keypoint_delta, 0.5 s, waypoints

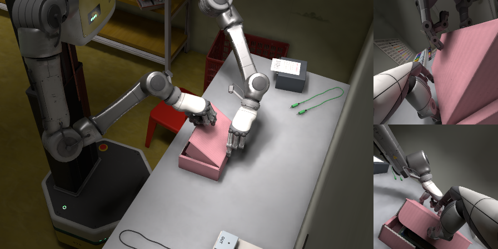R 98 1163 1055, 32 95 1, 91 -30 -29, 28, tips 13 18 134, 16 79 136, 7 47 80, -11 43 71. L 201 1252 1022, -8 97 -23, 38 24 89, 49, tips 11 -6 134, 16 -96 136, 7 -47 80, -11 -44 71. Base. Camera 2152, 2 74 67, 100 -3 0

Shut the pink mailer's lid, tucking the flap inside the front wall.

R485531504542488487505494499t501509500i500500499m500500500r500500500 L500500500501502503497500495t500501500i501500500m500500500r500500500 B500500500
